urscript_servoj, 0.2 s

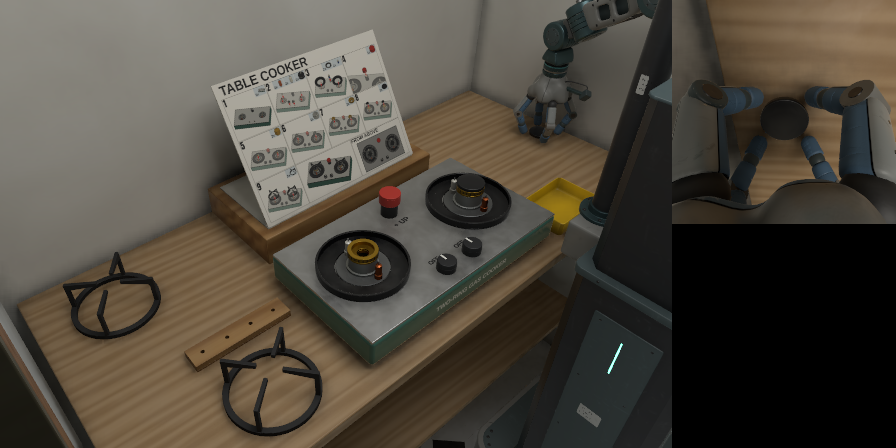R joints -30 -49 48 85 0 48 -57, 296 527 21, 0 0 -100, -71 70 0, 69, tips 0 -44 157, 44 0 157, 0 44 157, -44 0 157. Torso joints 588. Base. Camera -993 -183 832, 48 60 -64, 77 -64 -2
servoj([-0.5152, -0.8520, 0.8333, 1.4765, -0.0026, 0.8332, -0.9910])
rq_move(145)
set_thumb([0.000, -0.044, 0.157])
set_index([0.044, 0.000, 0.157])
set_middle([0.000, 0.044, 0.157])
set_ring([-0.044, 0.000, 0.157])
set_torso([0.588])
set_base([0.000, 0.000, 0.0000])

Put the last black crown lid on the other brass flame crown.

servoj([-0.5151, -0.8526, 0.8403, 1.4773, -0.0021, 0.8232, -0.9909])
set_base([0.000, 0.000, 0.0001])
